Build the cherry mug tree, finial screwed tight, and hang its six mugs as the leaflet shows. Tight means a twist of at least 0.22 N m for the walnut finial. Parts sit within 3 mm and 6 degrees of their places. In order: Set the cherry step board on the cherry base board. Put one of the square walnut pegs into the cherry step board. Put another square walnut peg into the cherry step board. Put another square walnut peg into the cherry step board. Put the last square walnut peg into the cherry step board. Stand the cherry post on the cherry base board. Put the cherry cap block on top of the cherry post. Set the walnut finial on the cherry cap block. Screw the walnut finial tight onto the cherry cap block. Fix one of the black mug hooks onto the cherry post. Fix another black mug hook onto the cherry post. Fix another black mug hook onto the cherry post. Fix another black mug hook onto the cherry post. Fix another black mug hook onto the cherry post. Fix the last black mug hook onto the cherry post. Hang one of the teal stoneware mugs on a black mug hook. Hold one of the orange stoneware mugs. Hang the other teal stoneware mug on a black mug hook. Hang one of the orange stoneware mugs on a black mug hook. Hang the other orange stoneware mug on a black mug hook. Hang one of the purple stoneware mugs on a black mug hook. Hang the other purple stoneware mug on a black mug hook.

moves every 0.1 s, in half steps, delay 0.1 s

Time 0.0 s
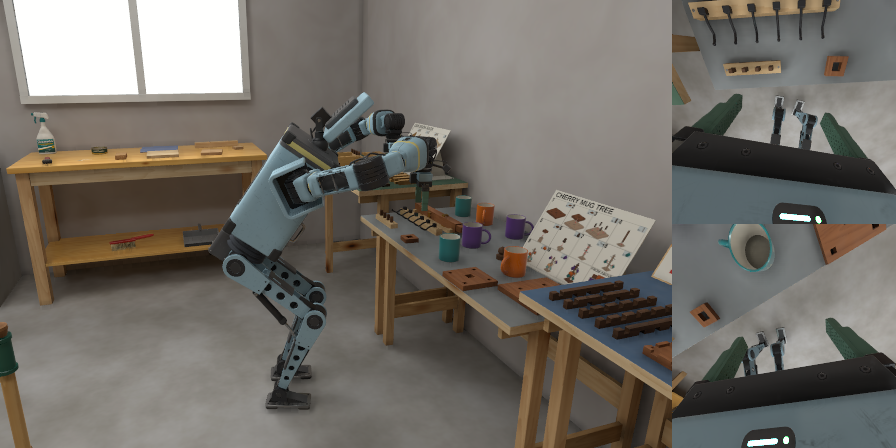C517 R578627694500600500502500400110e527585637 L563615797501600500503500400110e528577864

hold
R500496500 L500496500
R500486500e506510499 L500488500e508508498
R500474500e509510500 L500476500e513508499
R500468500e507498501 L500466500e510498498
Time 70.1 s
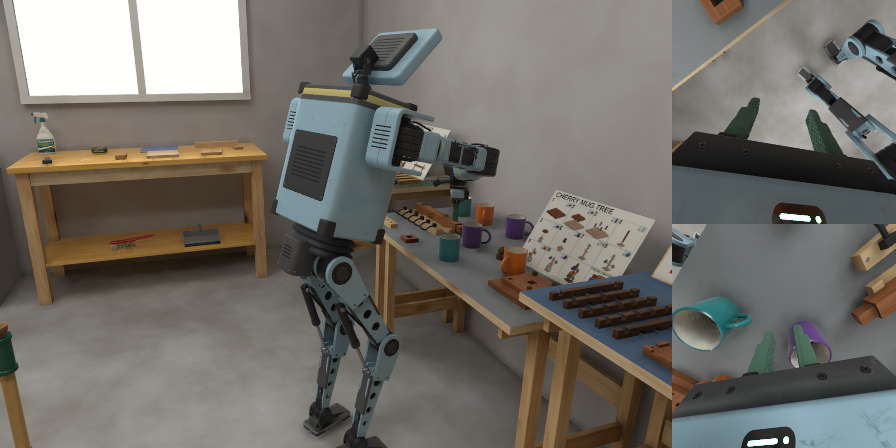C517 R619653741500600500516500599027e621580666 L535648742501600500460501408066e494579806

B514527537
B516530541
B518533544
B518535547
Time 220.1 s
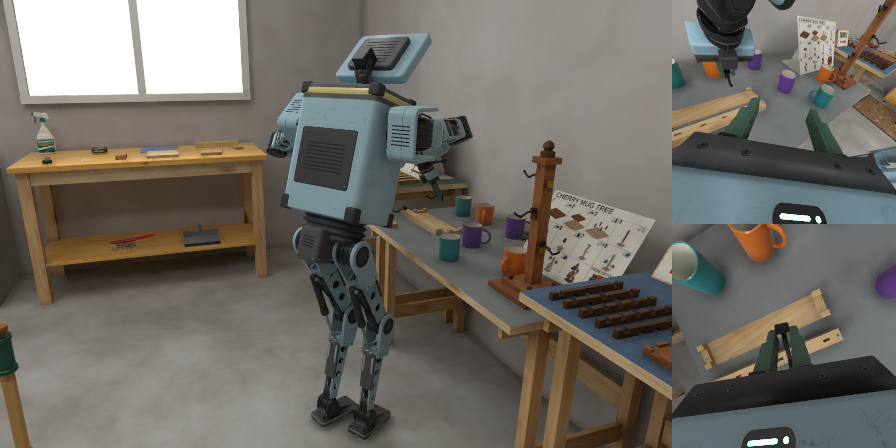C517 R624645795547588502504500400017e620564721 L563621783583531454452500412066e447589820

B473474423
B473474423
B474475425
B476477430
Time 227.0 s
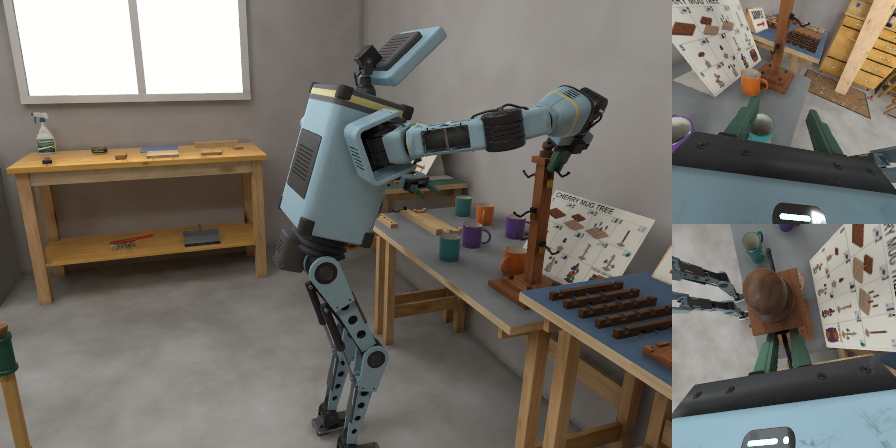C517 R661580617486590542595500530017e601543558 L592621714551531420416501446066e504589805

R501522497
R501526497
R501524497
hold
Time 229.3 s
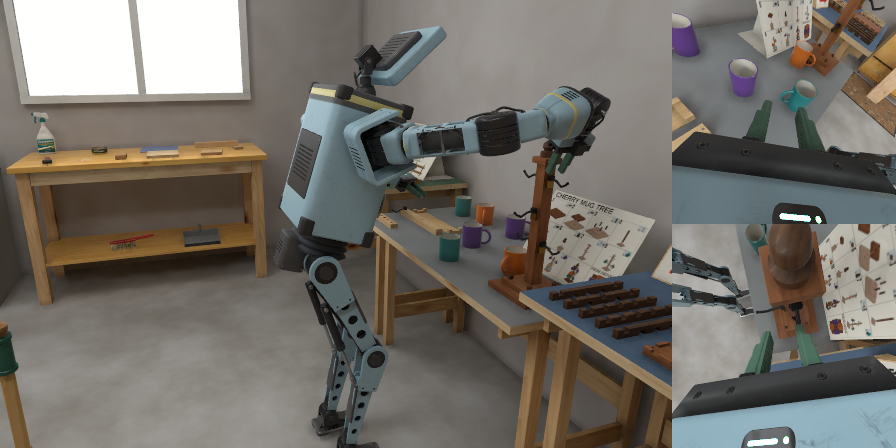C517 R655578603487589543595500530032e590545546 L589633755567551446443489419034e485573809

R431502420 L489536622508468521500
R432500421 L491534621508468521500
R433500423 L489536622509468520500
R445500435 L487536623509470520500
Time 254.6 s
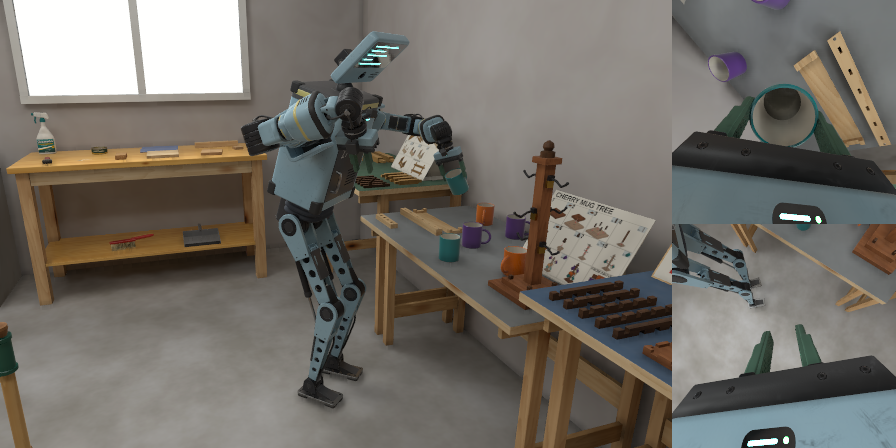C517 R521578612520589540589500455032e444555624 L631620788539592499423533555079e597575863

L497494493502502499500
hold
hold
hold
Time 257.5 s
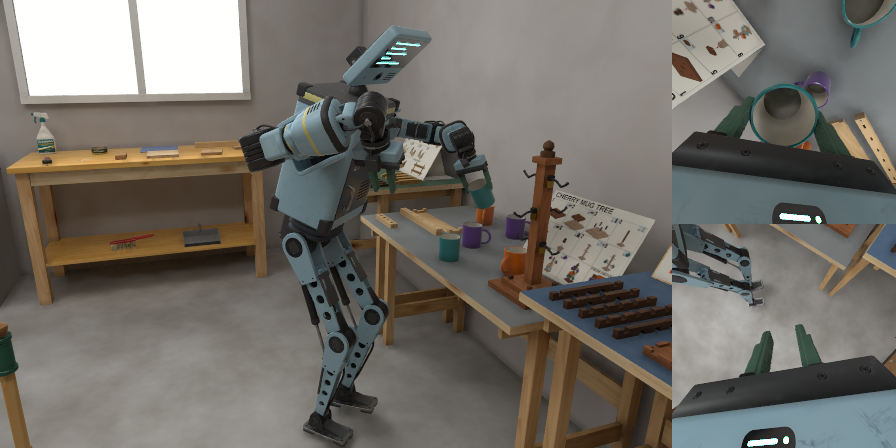C517 R531578546520589540589500454032e454555558 L641619719540592500424533557079e609575795

B527463500
B526464499
B525466499
B524468500
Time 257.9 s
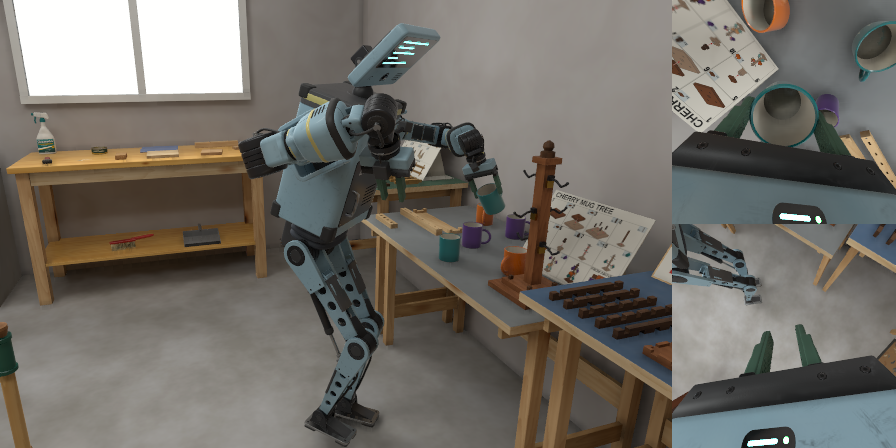C517 R534578527521589540589500454032e457555538 L644619699540592500425533557079e612575775

B522469500
B521471500
L498498501501500497500 B519474500
B517477500
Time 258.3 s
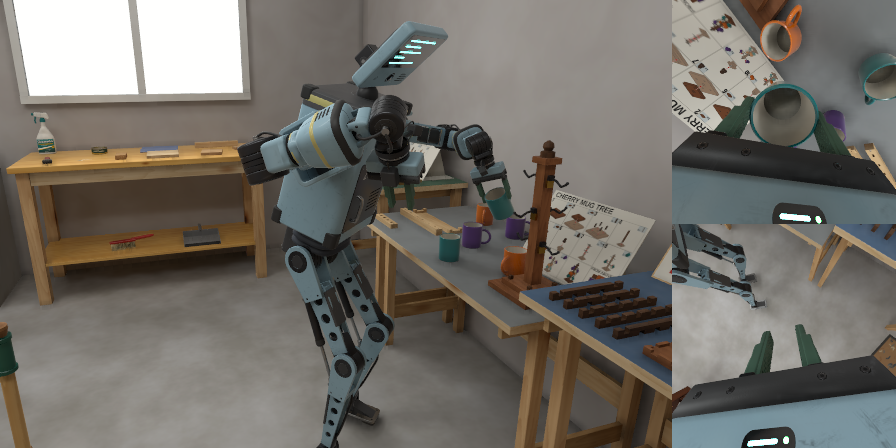C517 R536578511521589540589500454032e460555523 L646619683541591500425533557079e614575760

B515480500
B512483500
B510486500
B508490500
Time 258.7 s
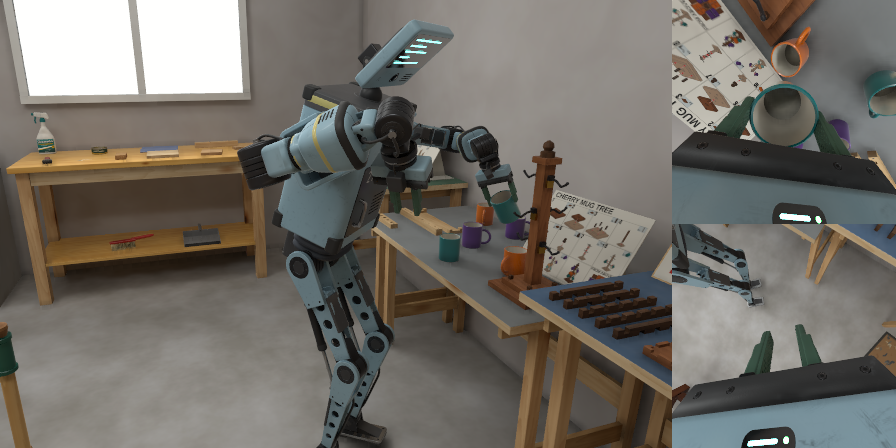C517 R538578501520589540589500454032e461555513 L648619674541591500425533557079e616575750

B505493500
L501498502
hold
hold
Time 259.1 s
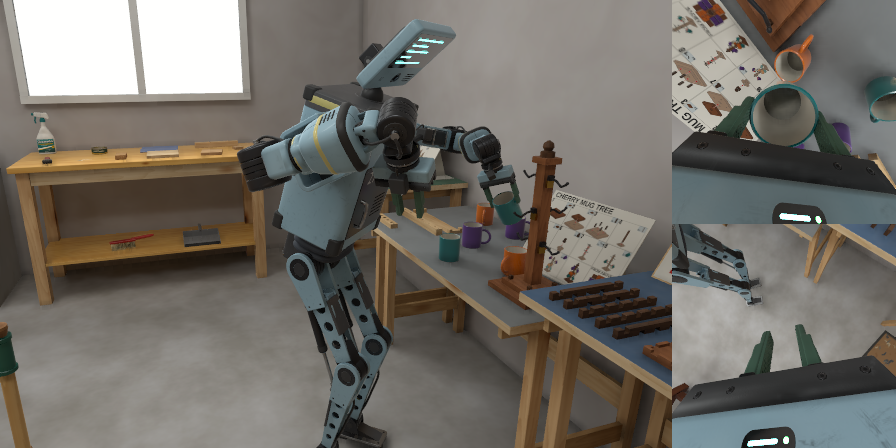C517 R538578499520589540589500454032e462555511 L648619672541591500425533557079e616575748

hold
hold
hold
hold
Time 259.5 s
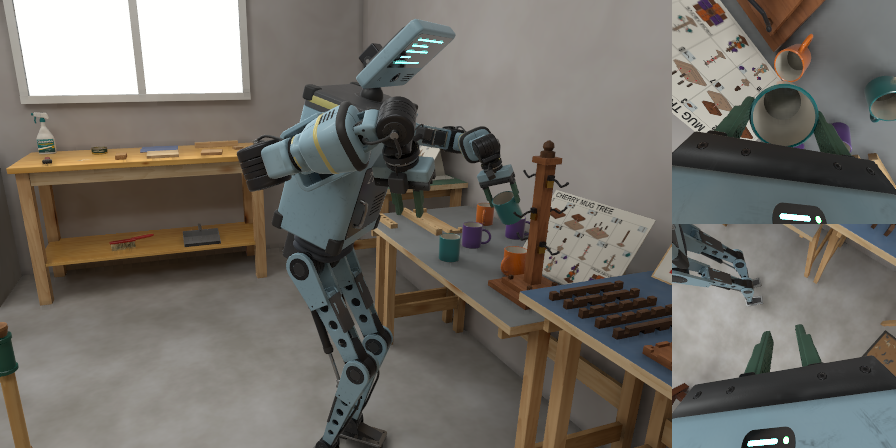C517 R538578499520589540589500454032e462555511 L648619672541591500425533557079e616575748

hold
L485504487504502494500
L468510469508502489500
L448518451513504485500
L436522439516506482500
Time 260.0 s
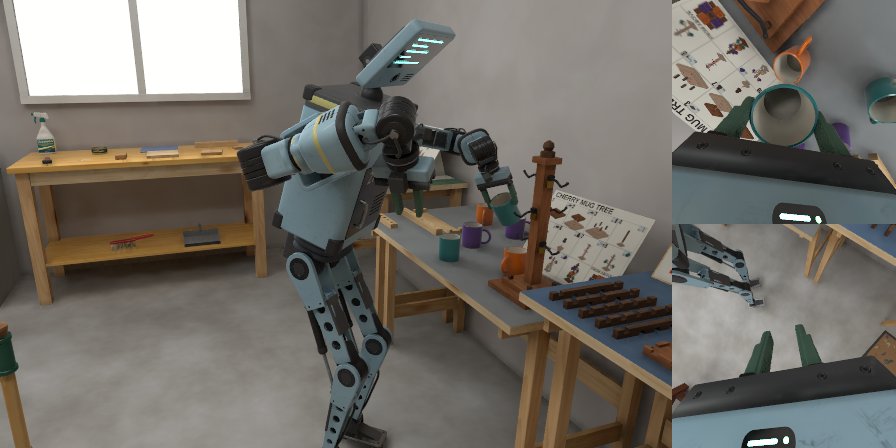C517 R538578500520589540589500454032e461555511 L643621668546589504427535559079e620580740

L433526432516506482500e535538391
L434526431516506482500e538512378
L440524433516506482500e542476368
L446524437516506482500e537446359
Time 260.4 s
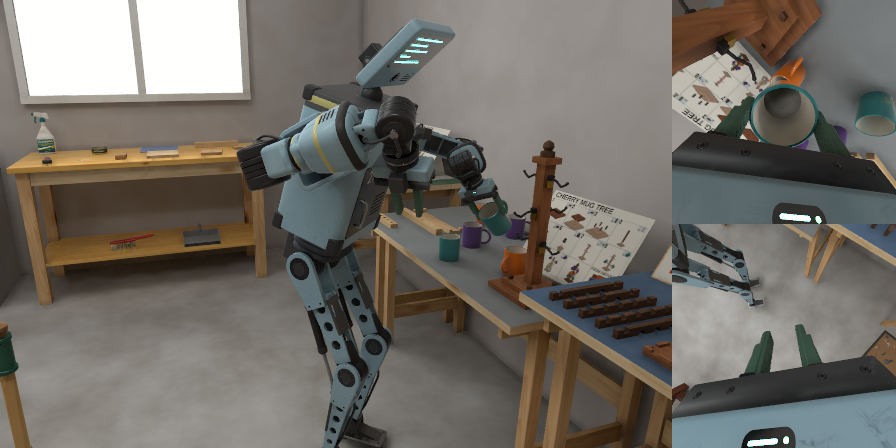C517 R538578499520589540589500454032e462555511 L629627653558581511435537566079e628583713

L458522434516506482500e521438348
L470526426517506481500e501452343
L480532416517506479500e479466344
L492532409517506479500e462468350
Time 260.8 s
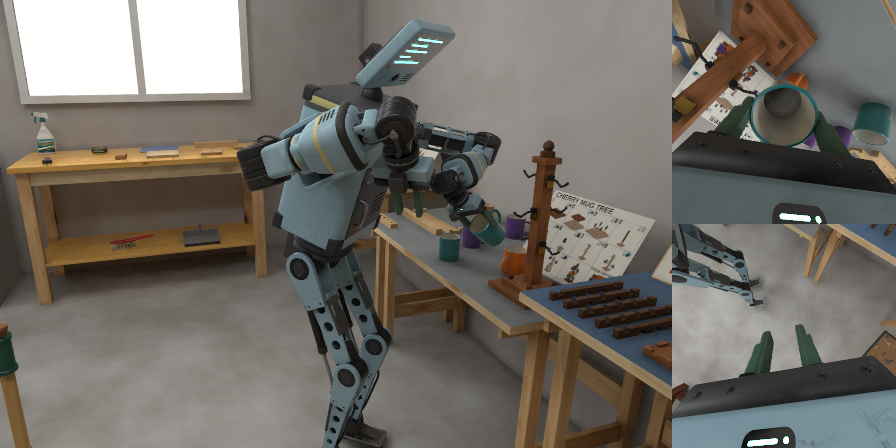C517 R538578499520589540589500454032e462555511 L620633637570569518444537574079e629572679

L498526417516506482500e456472373
L499522436511504486500e458480407
L500510462506504490500e473488447
L500502487503502496500e488494479
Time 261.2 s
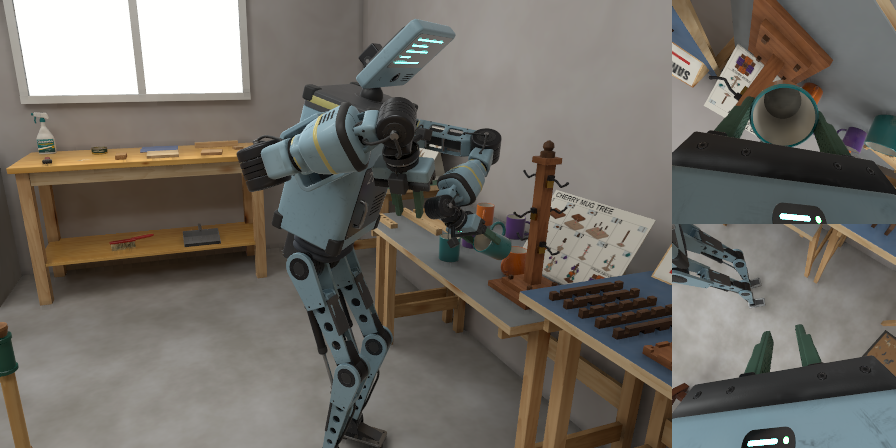C517 R538578499521589540589500454032e461555511 L620639621578558522451537579079e620568658

hold
L500498500
hold
hold
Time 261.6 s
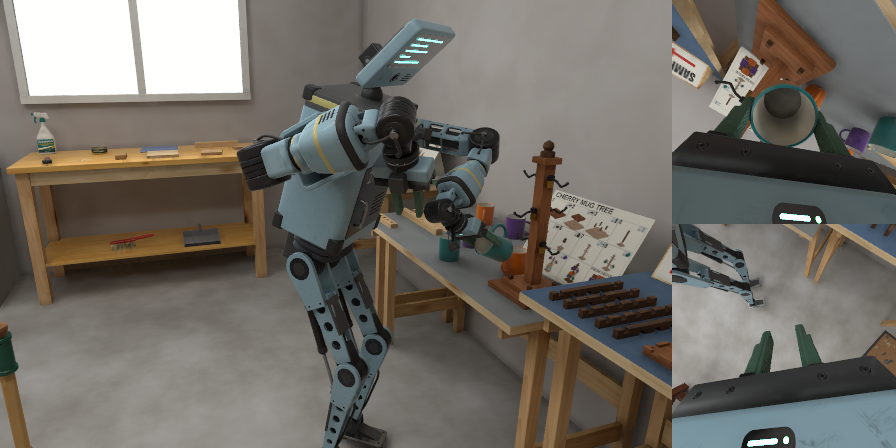C517 R538578499520589540589500454032e461555511 L620639620579558522451536580079e620567658

hold
hold
hold
L501498502
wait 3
B500498500
B500492500
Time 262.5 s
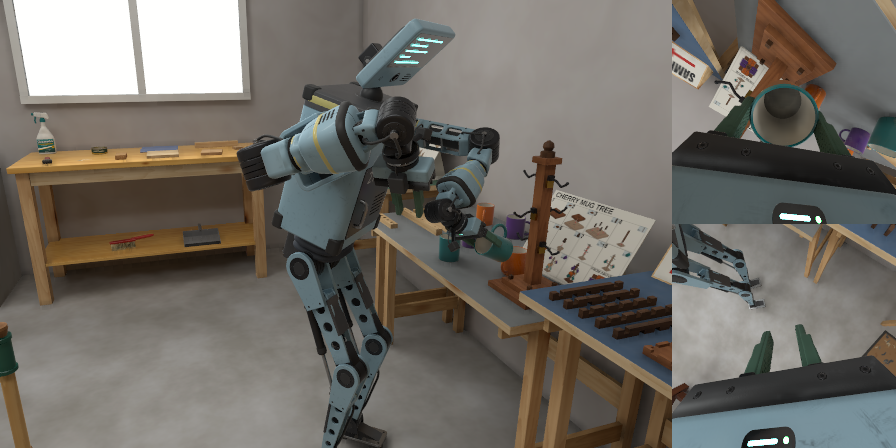C517 R538578499521589540589500454032e461555511 L620639621579558522451536580079e620567658

B500483500
B500476500
L496498495 B500472501
B501470501
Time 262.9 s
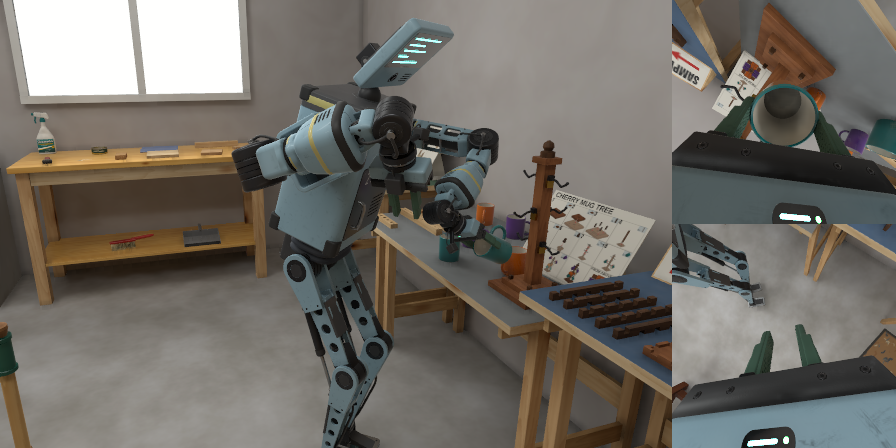C517 R534578492520589540589500454032e457555502 L617639613579558522451536580079e616567650

B501470501
B500473500
B500479500
B500486500
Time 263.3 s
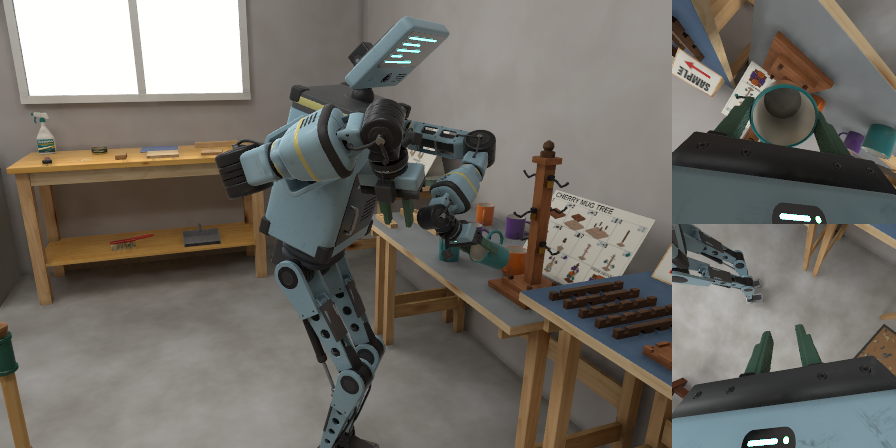C517 R529578481520589540589500455032e452555492 L611639602579558522451536580079e610567639

hold
hold
hold
hold
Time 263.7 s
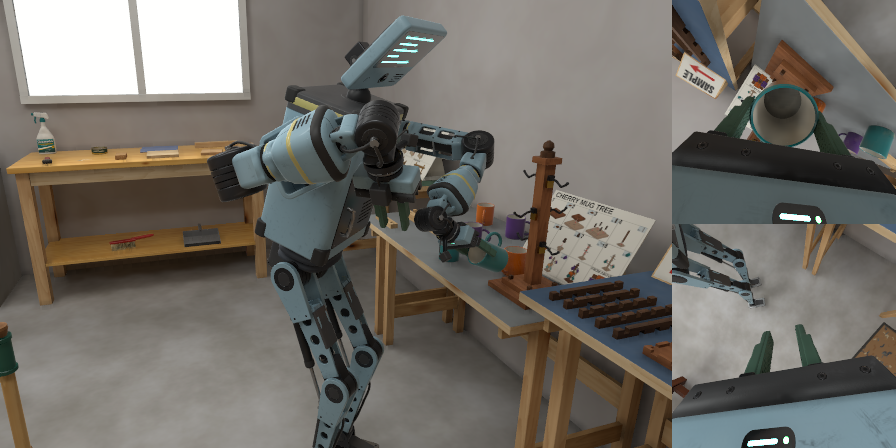C517 R528578479520589540589500455032e452555491 L610639601579558522451536579079e610567638

hold
hold
hold
hold
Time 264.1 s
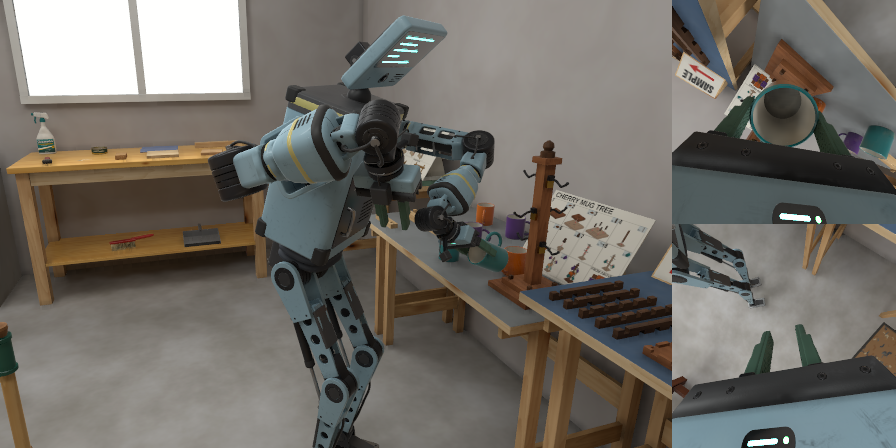C517 R528578479520589540589500455032e452555491 L610639600579558522451536579079e610567638

L525506493504502494500
L552512484509504487500
L582520477514506482500
L605526468517508479500
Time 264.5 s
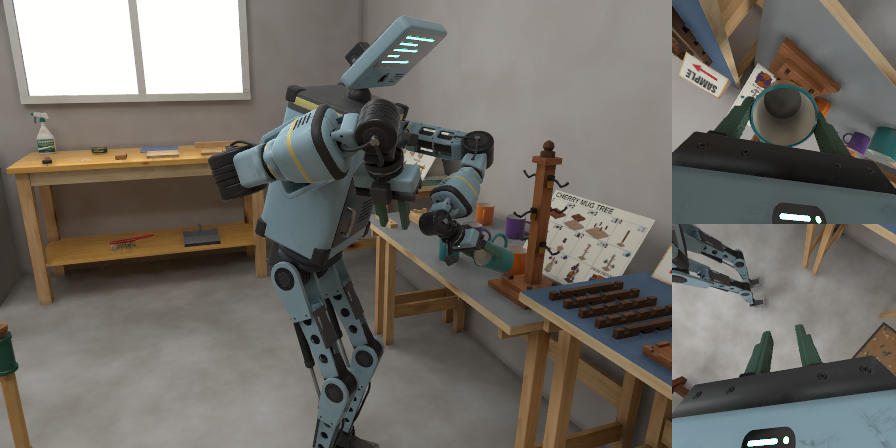C517 R528578479520589540589500455032e452555491 L618641598582552523455535582079e608569636

L616528465519508475500
L612528465519508475500
L595522473515508480500e481552493
L576518484508506485500e492556511
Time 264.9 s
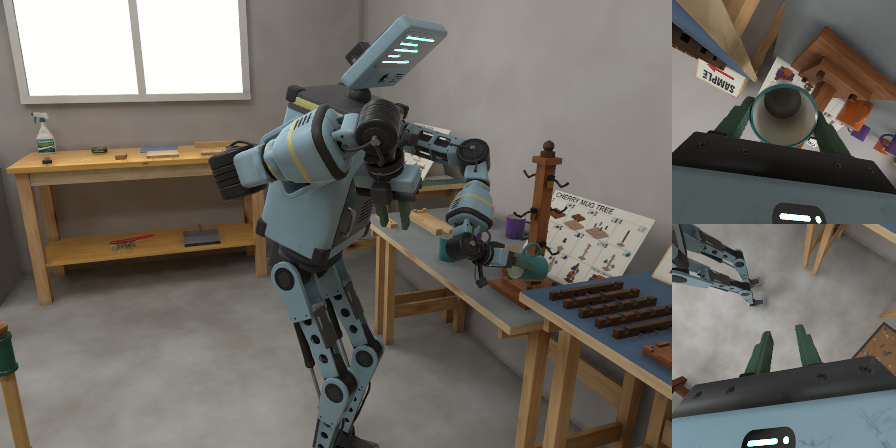C517 R528578479520589540589500455032e452555491 L643647591591534525465530589079e604578632

L566518500505504491500e499550522
L558518510504502494500e503542530
L552514517e505534529
L543514515e503526525
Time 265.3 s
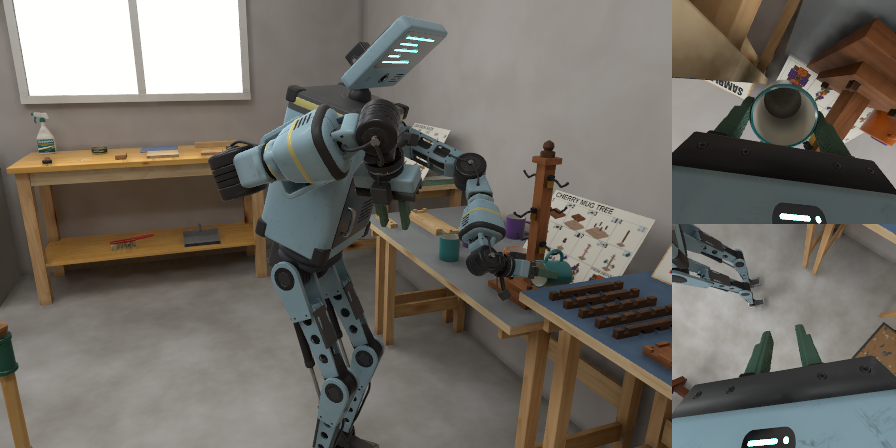C517 R528578479520589540589500455032e452555491 L657651591593528524469528591079e604587637

L527506510e503514516
Le501504506
hold
hold
